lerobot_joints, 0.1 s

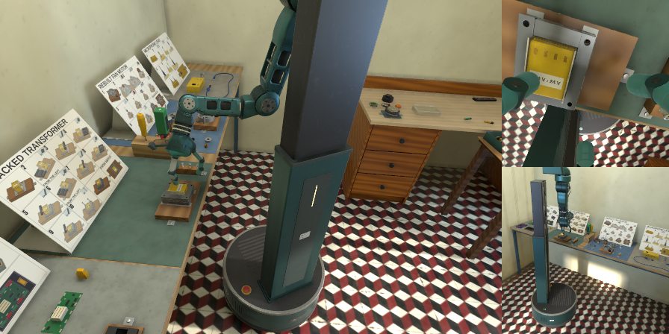R joints -80 8 91 34 -76 121, 91 388 907, 0 1 -100, 72 -69 0, 88, tips 0 -55 153, 44 26 153, -44 26 153. Torso joints 835. Base. Camera -741 539 1573, 71 -36 -61, -42 -91 4
{"j1.pos": -79.7, "j2.pos": 7.5, "j3.pos": 90.6, "j4.pos": 33.7, "j5.pos": -75.8, "j6.pos": 121.3, "grip.pos": 60, "thumb_x.pos": 0.0, "thumb_y.pos": -55.1, "thumb_z.pos": 152.7, "index_x.pos": 44.3, "index_y.pos": 25.6, "index_z.pos": 153.1, "middle_x.pos": -44.3, "middle_y.pos": 25.5, "middle_z.pos": 153.0, "t1.pos": 834.8, "forward.pos": 0.0, "left.pos": 0.0, "turn_left.pos": 0.0}

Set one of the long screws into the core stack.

{"j1.pos": -71.4, "j2.pos": 2.2, "j3.pos": 97.8, "j4.pos": 32.8, "j5.pos": -77.2, "j6.pos": 123.0, "grip.pos": 47, "thumb_x.pos": 0.0, "thumb_y.pos": -47.1, "thumb_z.pos": 152.7, "index_x.pos": 34.3, "index_y.pos": 19.6, "index_z.pos": 153.1, "middle_x.pos": -34.2, "middle_y.pos": 19.5, "middle_z.pos": 153.0, "t1.pos": 834.8, "forward.pos": -0.3, "left.pos": 0.0, "turn_left.pos": 0.0}
